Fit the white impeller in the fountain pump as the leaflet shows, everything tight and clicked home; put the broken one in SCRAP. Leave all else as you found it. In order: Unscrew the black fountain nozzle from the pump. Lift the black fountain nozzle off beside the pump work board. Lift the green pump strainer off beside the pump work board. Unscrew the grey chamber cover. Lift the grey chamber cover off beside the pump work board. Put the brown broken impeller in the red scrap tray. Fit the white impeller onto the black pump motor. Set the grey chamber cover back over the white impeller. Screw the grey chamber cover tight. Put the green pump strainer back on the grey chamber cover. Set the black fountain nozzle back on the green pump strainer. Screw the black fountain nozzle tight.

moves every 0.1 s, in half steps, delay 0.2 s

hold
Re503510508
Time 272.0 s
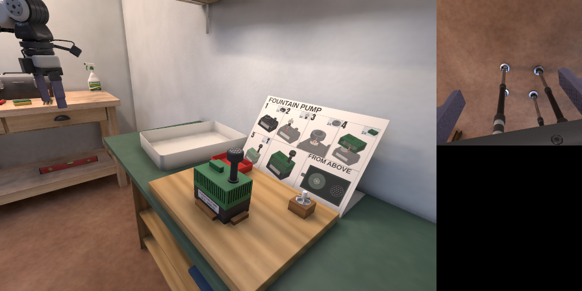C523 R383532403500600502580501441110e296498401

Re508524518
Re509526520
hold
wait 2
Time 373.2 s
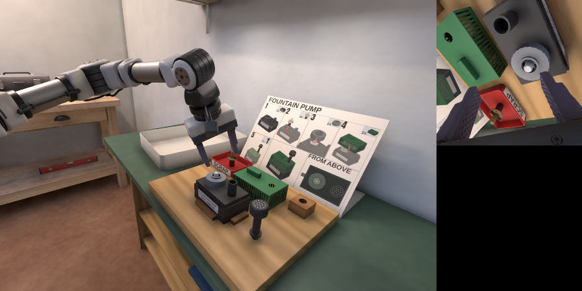C523 R506556373530593523416537460071e415513412

R511488490470404449500
R513490489470408447500
R513490487467410444500
R512490485464416442500
R513490483465422444500
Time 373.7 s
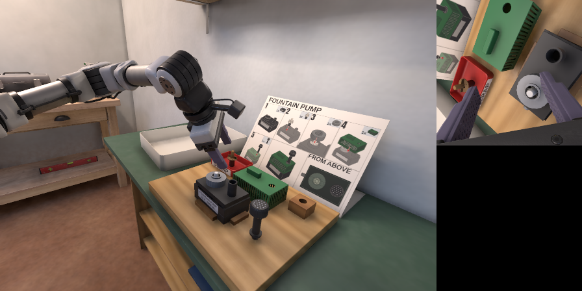C523 R508553372542584533486542410071e416515412

R512492485470438455500
R512494485477458468500
R508498491488478483500
hold
hold
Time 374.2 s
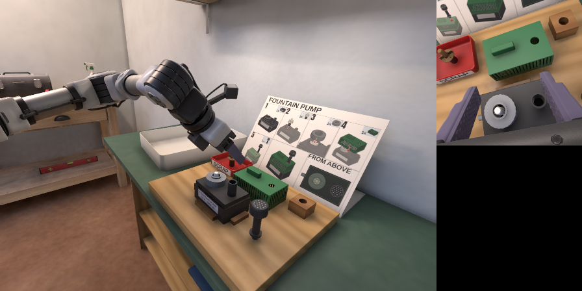C523 R511550368554573542559503419071e420520410

hold
R517516520
R537536543
R555556564
R562562572
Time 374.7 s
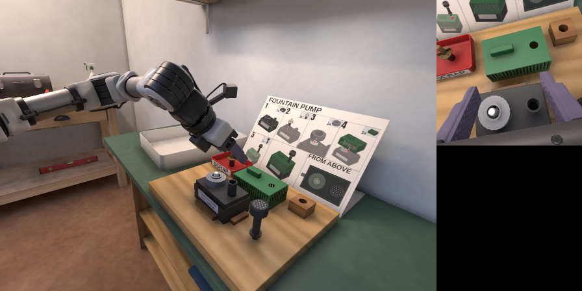C523 R513551368554573542562500421071e421521410

R553554565
R539540548
R521520527
R508508510500498500500
hold
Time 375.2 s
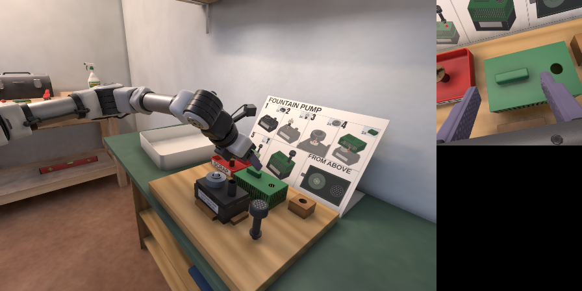C523 R526564384554573542562500421071e421529411

hold
R509518503
R520536508
R522546510
R518538509
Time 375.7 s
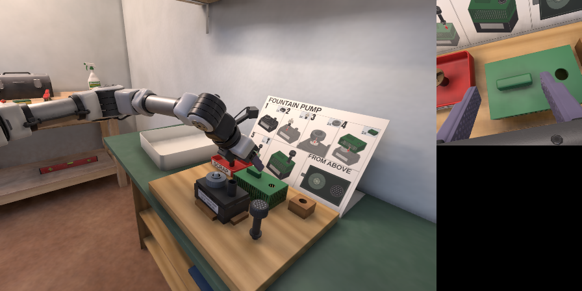C523 R527565385553573543563500422071e422530410

R510522505
R505508503
hold
R500500500
R500498500500500500460
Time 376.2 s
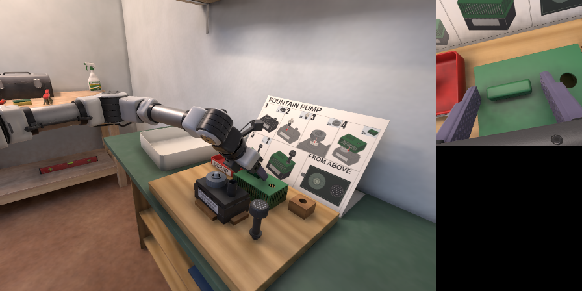C523 R531574387553573543563500422071e423534409

R501500502500500500460
R501500502500500500460
hold
R500500500500500500460
R500500500500500500490
R500496500500500500490
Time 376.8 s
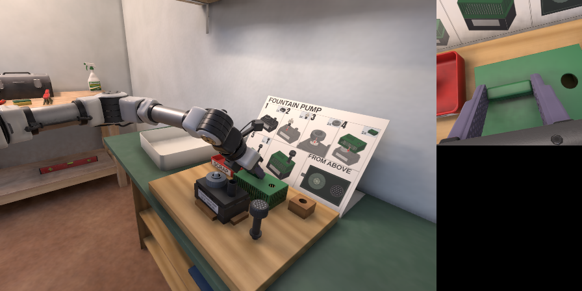C523 R532574387553573543563500422050e423534409

R500474500500500500490
R500444500
R500412500
R495394497
R480388490499502498500
R460400480
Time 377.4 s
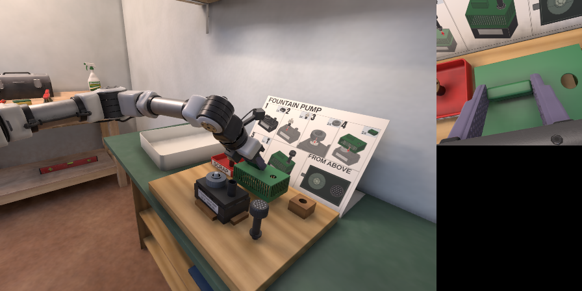C523 R532564387553573543563500422049e423529409

R429434469500502500500
R406472457
R394504453500502500500
R401524455
R431546468e475528521
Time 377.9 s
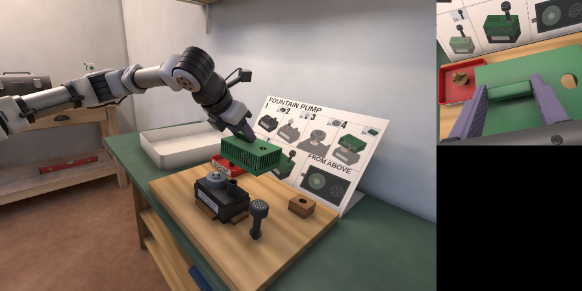C523 R518544381555572542561500421049e417519412

R465566484499500503500
R487566494
R497550499
R499524498
hold
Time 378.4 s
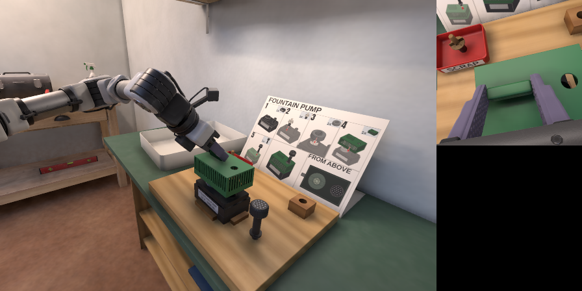C523 R503554374555573541560500420049e411524417

hold
hold
R499510503
R499520503
R500518500500502500500
hold
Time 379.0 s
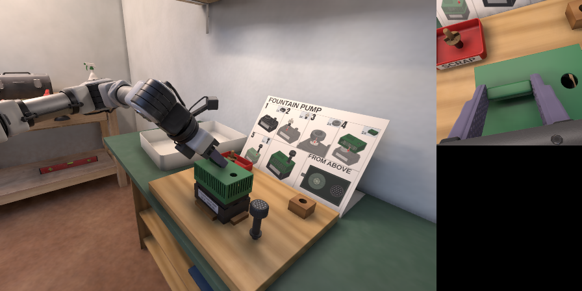C523 R503559374554573541560500420049e411526417

R500500500
hold
hold
R500508500
R500516500
R500520500
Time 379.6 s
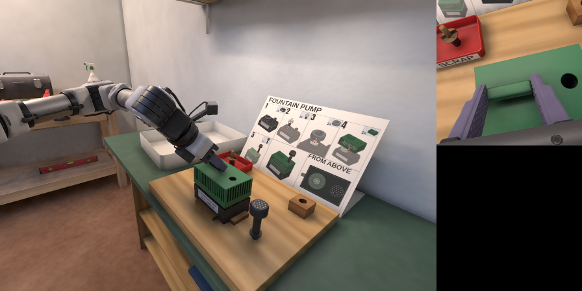C523 R503561374555573541560500420049e410527417

R500524500
R500524500
hold
hold
R500510500
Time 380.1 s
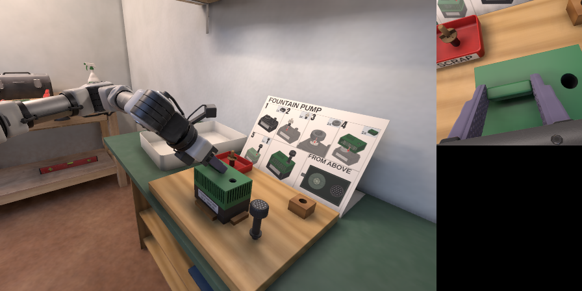C523 R503563374556572541560500420050e410528417

R500498500
R500496500
hold
hold
R500496500500500500517
hold
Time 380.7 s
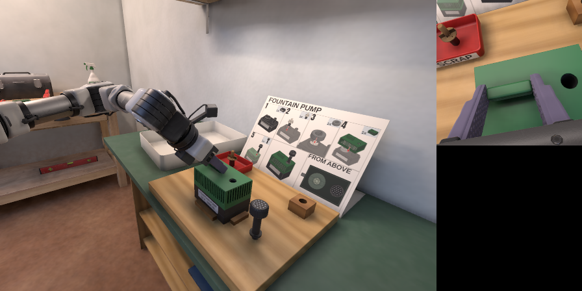C523 R503563374555573541560500420049e410528417

hold
hold
hold
hold
R494488496
R483464487498498501500
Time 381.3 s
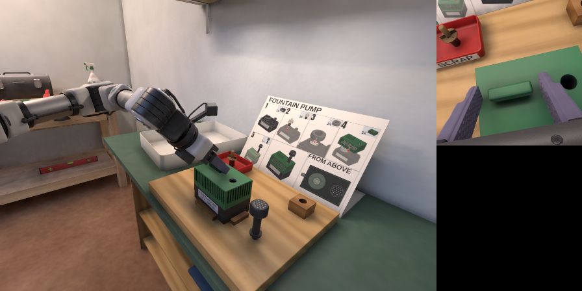C523 R503562374555573541560500420066e410528417

R490454470491496505500
R513462449482492514500
R534480438473488521500e568476452
R546496436468484525500e572466443
R548504440465480528500e569480441
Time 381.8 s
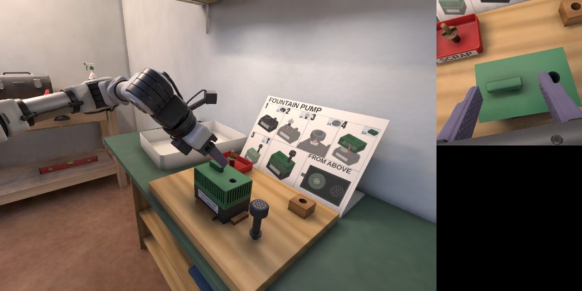C523 R502554369551577538562497422066e415524414

R548506440464478531500e567480436
R548506440464478531500e564482433
R550504439468478530500
R547508438470480531500e564500420
R550516439476482529500e563494410
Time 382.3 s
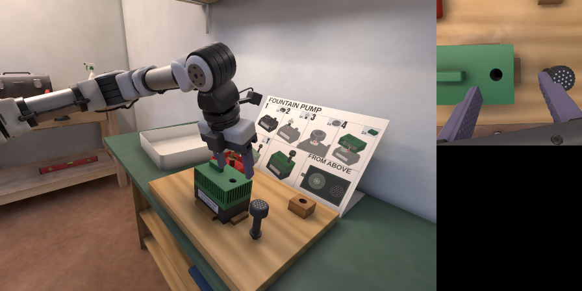C523 R513555355526594520574494434066e433518398

R543526452482486521500e546500428
R528536470489492510500
R511536490495496504500
R504520499
hold
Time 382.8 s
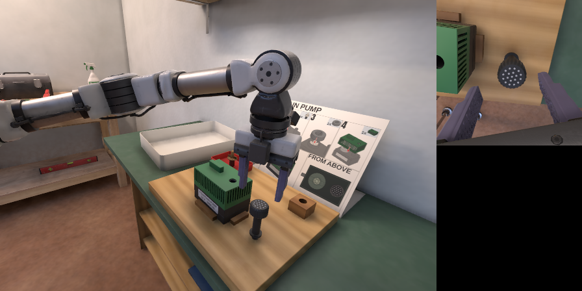C523 R525559340501600501585500447066e446519380

hold
hold
R500528500
R500556500
R499570503
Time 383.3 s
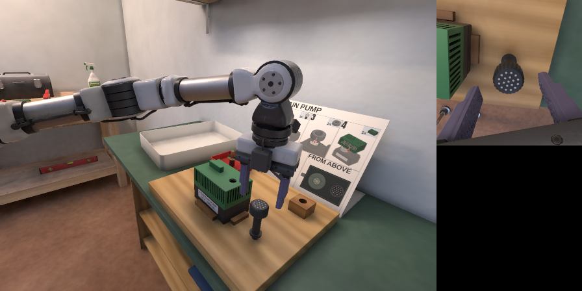C523 R525562339500600500585500448066e446520380

R499560503
R500536500
hold
hold
hold
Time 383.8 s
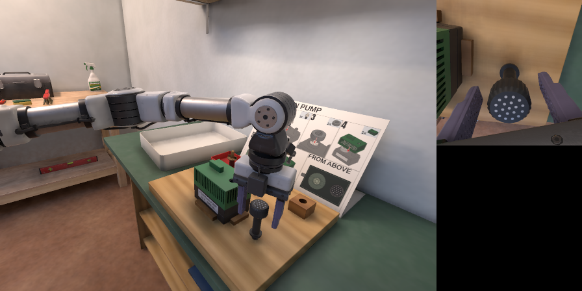C523 R525576340500600500585500448066e446527382

R500498500500500500460
R501500502500500500460
R501500502500500500460
R501500502500500500460
R500500500500500500460
R500500500500500500490
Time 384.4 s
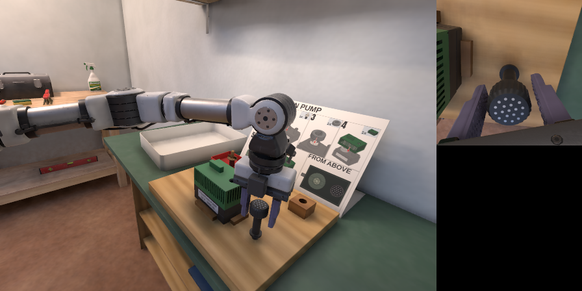C523 R525576340500600500585500448044e446527382

R500486500500500500490
R500460500500498500490
R499432498500488500500
R499410498500472500500
R497402505500458500500
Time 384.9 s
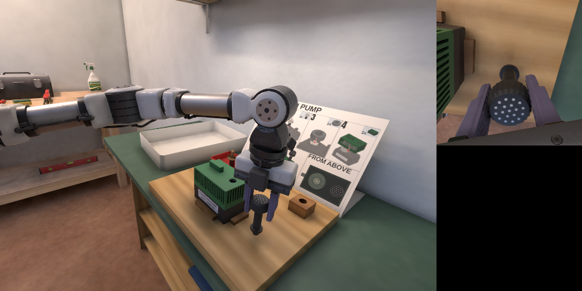C523 R525572340500600500585500448039e446525382

R490402516500446500500
R479420532500440500500
R465442554500438500500
R454468572500442500500
R449486582500452500500e443476569
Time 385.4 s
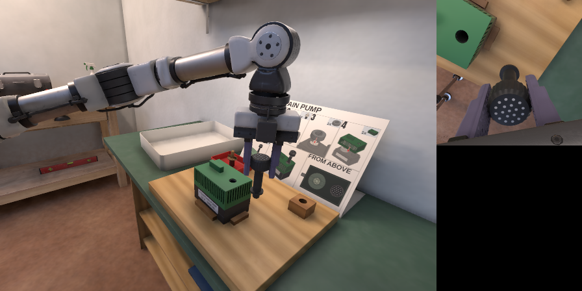C523 R523548344501600500599499489039e444513381

R455506569501466502500e448484559
R471524545501482502500e465500541
R485530520
R494520508
hold
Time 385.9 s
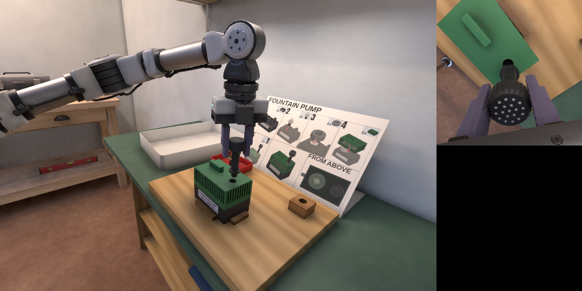C523 R512548360500600500598500521039e432509395

R500498500
hold
R502504499
R502510499
R502516499
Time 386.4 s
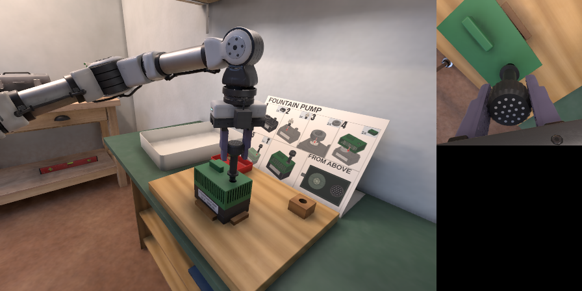C523 R512550360500600500598500521039e432510397

R500518500
R500514500500526500500
R500508500500570500500
R500504500500606500500
R500504500498622501500
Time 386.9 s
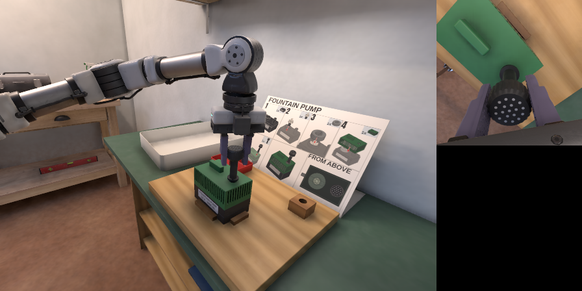C523 R512553360500600500600500508039e432512397

R500504500499624503500
R500504500501624502500
R498504501501622502500e498494501
R498504501501622502500
R498504501501624502500
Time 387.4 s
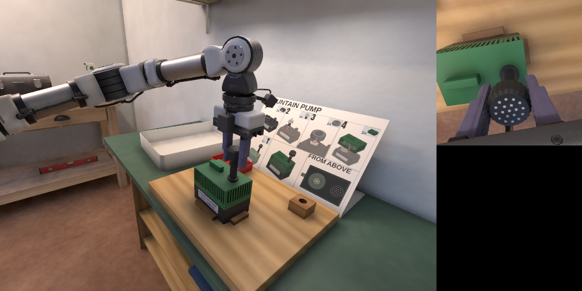C523 R513553360501600500557499418039e432514398

R498504501501624504500
R498504501501624504500
R498502501501624502500e497490499
R499502503501622502500
R499502503503622501500
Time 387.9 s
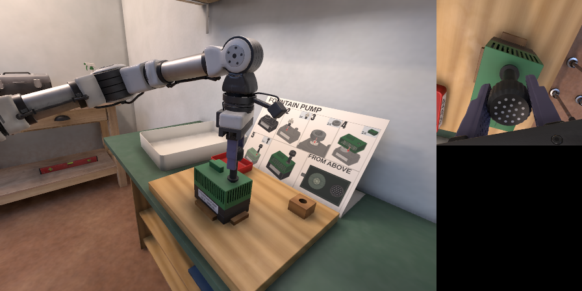C523 R513553360501600499454500411039e432515398

R499502503503622501500
R499502503501622502500
R499502503501622502500e496498501
R499502503501624502500e496486499
R499502503501622502500
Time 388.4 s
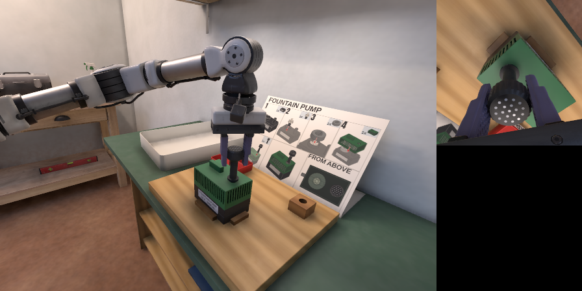C523 R512553360500600500400500499039e432515398

R501502502501622502500
R501502502501622502500
R501502502503622501500
R501502502503596501500
R501502502503552501500
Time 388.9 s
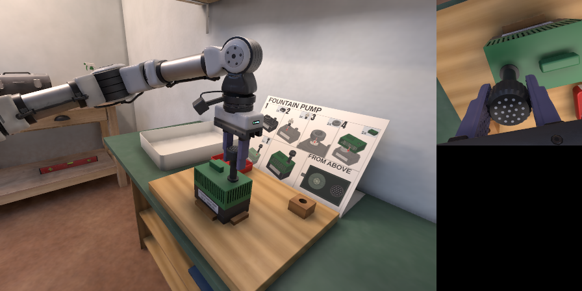C523 R512553360501600499452501588039e432515398

hold
hold
hold
R501502502503500501510
hold
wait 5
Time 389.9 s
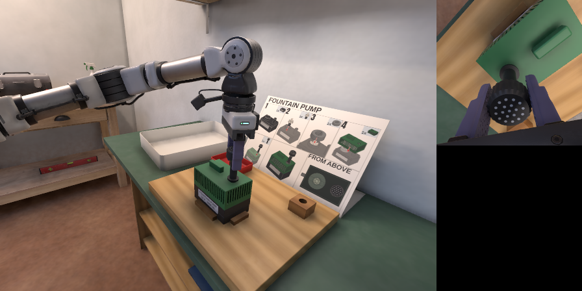C523 R512553360500600499484501599039e432516398

hold
R500500500500474500500
R500500500500428500500
R500500500500392500500
R499498498501380497500
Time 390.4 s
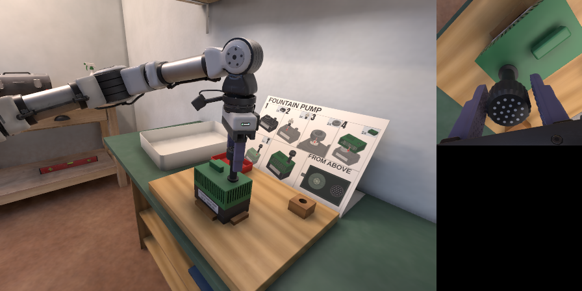C523 R512554360500600500478500598049e433515398

R500498500499378498500
R500500500499378498500
R501500502500376500500
R500500500500378500500
R500500500499378498500
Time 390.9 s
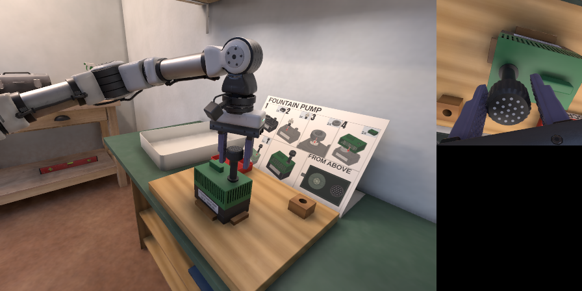C523 R512554360500600500405500533049e432512398

R500500500499378498500
R500498500500378500500
R500498500500378500500
R499498498499378498500
R500500500501378497500
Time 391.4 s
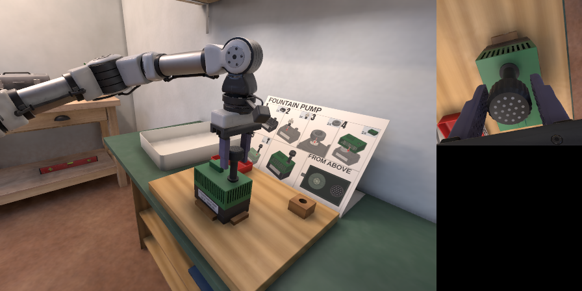C523 R512554360500600500427500432049e431509397

R500500500499378498500
R500500500500378500500
R500500500500378500500
R500500500500378500500
R500498500499378498500e498498501
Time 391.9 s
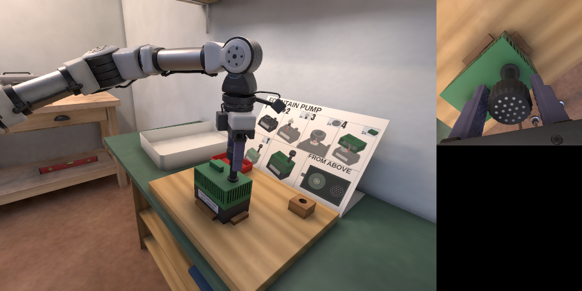C523 R512553360500600500526500403049e430504396

R501498502501376497500
R500500500500378500500e499498498
R500500500500378500500e503506501
R500500500500404500500
R500500500500448500500
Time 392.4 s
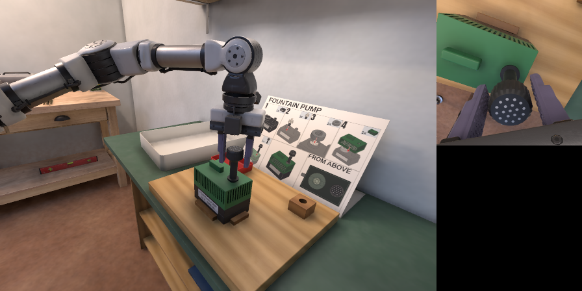C523 R512553360500600500597500477049e429501395

hold
hold
hold
R500502500500502500460
R500502500500500500460
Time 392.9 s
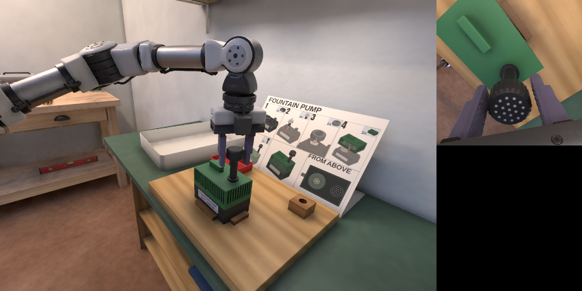C523 R512553360500600500598500521049e429502395

R500502500500500500460
hold
R500500500500500500460
R500500500500500500490
R500500500500526500490
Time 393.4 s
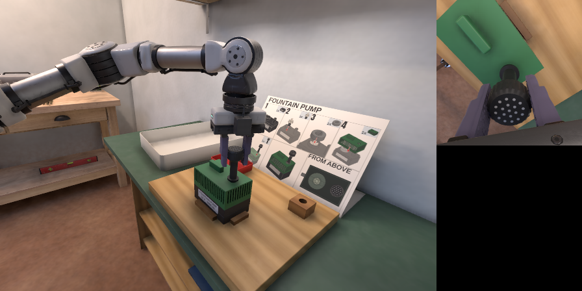C523 R512553360500600500598500521039e429502395

R500500500500572500490
R500500500500608500500
R500500500500620500500
R500500500500622500500
R500500500501622502500
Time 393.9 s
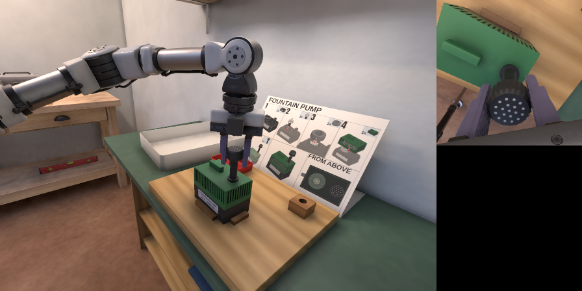C523 R512553360500600500595500468039e430504396

R500500500501622502500
R498500501501622502500
R498500501501622502500
R498500501501622502500
R498500501501622502500
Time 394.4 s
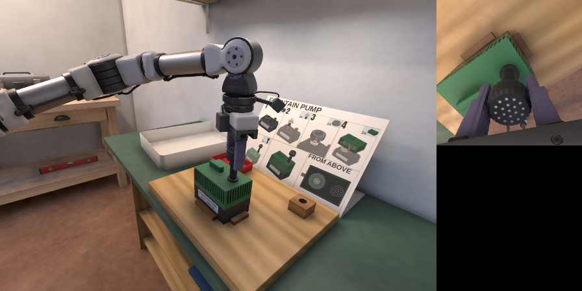C523 R512554360501600500517500401039e431509397

R498500501501624502500
R498500501503624501500
R498502501503622501500e506520500
R498502501503622501500
R498502501501622502500
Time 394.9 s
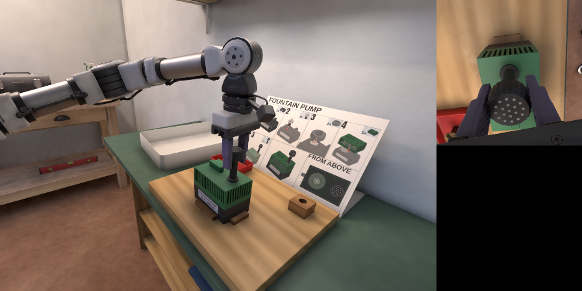C523 R512554360501600499421500439039e432512398

R499500503501622502500e497488499
R499500503501622502500
R499502503501622502500
R501502502503622501500
R500502500503622501500
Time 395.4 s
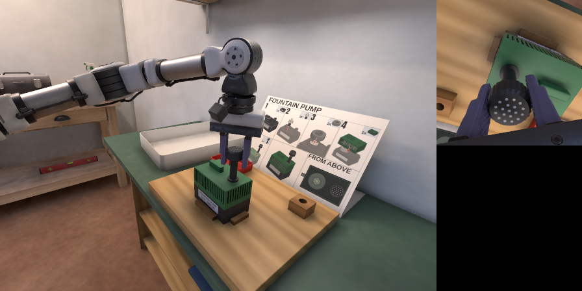C523 R512554360501600499405501531039e432514398

R500502500503622501500
R501502502503598501500
R501502502503552501500
hold
hold
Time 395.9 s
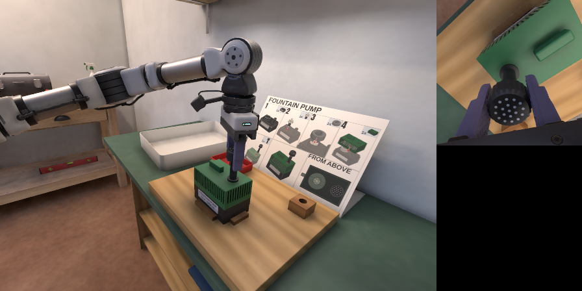C523 R512554360501600499481501598039e432516398

hold
R500500500503500501510
hold
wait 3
R500500500
R500500500500474500500e495476497
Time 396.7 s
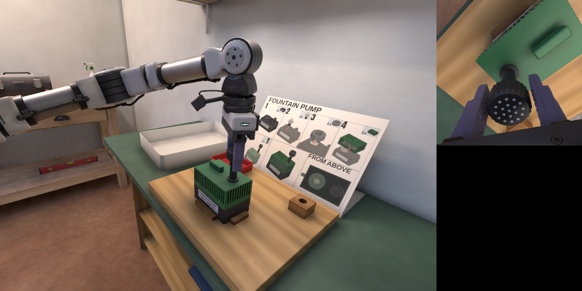C523 R512554360500600500483501599049e433516398

R500500500500428500500
R501498502499392498500
R500500500499380498500e494480500
R500500500500378500500
R500500500500378500500
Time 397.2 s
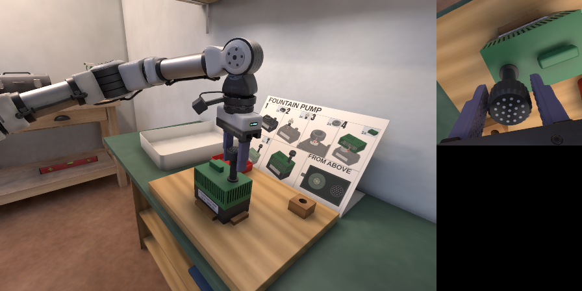C523 R512554360500600500444500583049e432512397

R500500500499378498500
R500500500499378498500e497490499
R498498501500378500500
R500500500500378500500
R500500500499378498500
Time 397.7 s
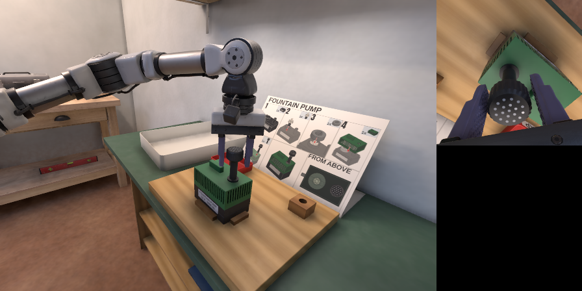C523 R512554360500600500401500490049e430508397

R500500500499378498500
R501498502500376500500
R500500500500376500500
R500500500502378499500e497488497
R500500500501378497500
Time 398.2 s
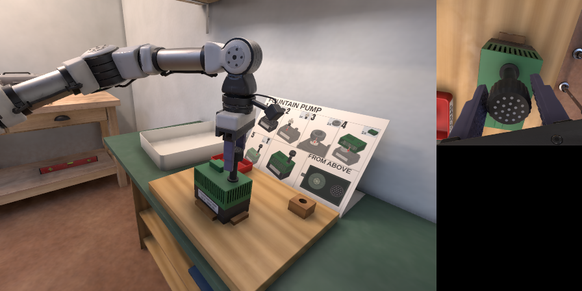C523 R512554360500600500452500412049e430503396

R502500499499378498500e501510504
R500500500499378498500
R500500500500378500500
R500498500500378500500e500502500
R500498500499378498500
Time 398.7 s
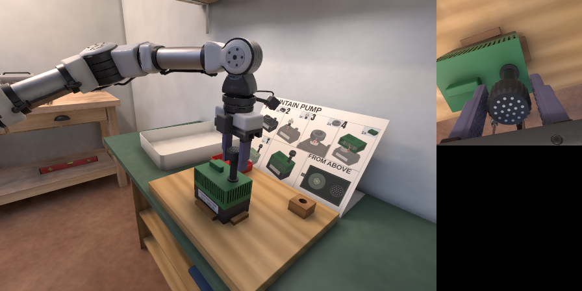C523 R512554360500600500555500417049e429502395

R501502502499378498500e499502503
R500500500500404500500
R499500498500450500500e504502499
hold
R500500500500498500500
